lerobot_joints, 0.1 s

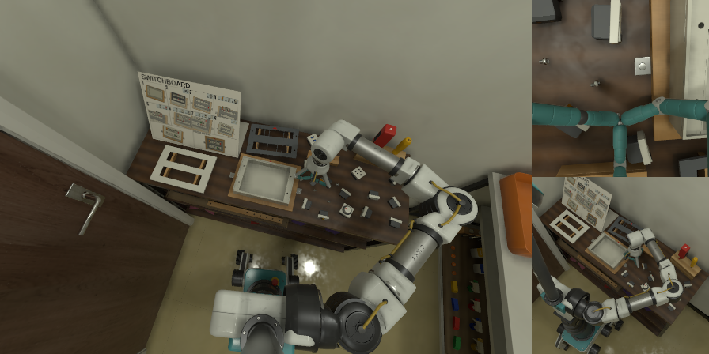R joints 103 47 -96 103 -89 86 -171, 530 -157 27, 0 0 -100, 69 72 0, 3, tips 0 -9 166, 7 4 167, -7 3 167. Torso joints 227. Base. Camera 174 -2 942, 36 4 -93, 9 -100 0
{"j1.pos": 102.7, "j2.pos": 47.4, "j3.pos": -96.5, "j4.pos": 102.8, "j5.pos": -88.9, "j6.pos": 85.8, "j7.pos": -170.9, "grip.pos": 2, "thumb_x.pos": 0.0, "thumb_y.pos": -8.7, "thumb_z.pos": 166.4, "index_x.pos": 7.5, "index_y.pos": 3.8, "index_z.pos": 167.2, "middle_x.pos": -6.6, "middle_y.pos": 3.3, "middle_z.pos": 167.2, "t1.pos": 226.6, "forward.pos": 0.0, "left.pos": 0.0, "turn_left.pos": 0.0}

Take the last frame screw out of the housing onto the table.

{"j1.pos": 105.8, "j2.pos": 48.0, "j3.pos": -94.9, "j4.pos": 104.3, "j5.pos": -87.5, "j6.pos": 88.2, "j7.pos": -170.1, "grip.pos": 0, "thumb_x.pos": 0.0, "thumb_y.pos": -5.9, "thumb_z.pos": 164.8, "index_x.pos": 4.0, "index_y.pos": 1.7, "index_z.pos": 165.6, "middle_x.pos": -2.7, "middle_y.pos": 1.0, "middle_z.pos": 164.2, "t1.pos": 206.4, "forward.pos": 0.0, "left.pos": 0.0, "turn_left.pos": 0.0}
